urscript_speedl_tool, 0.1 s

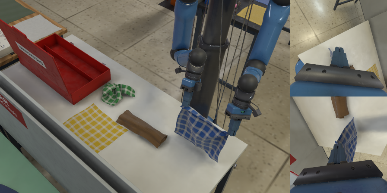R 214 1031 948, -16 89 -43, 60 44 67, 3. L 394 1030 786, -17 89 -43, -95 -27 -18, 2. Base. Camera 1305, 2 72 69, 100 -3 0

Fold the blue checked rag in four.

speedl(in_tool([0.002, 0.060, 0.049, -0.16, 0.06, 0.05]), a=5) # right
rq_move(239) # right
speedl(in_tool([-0.045, -0.046, 0.063, 0.09, -0.23, 0.00]), a=5) # left
rq_move(255) # left
set_base([0.000, 0.000, 0.00])
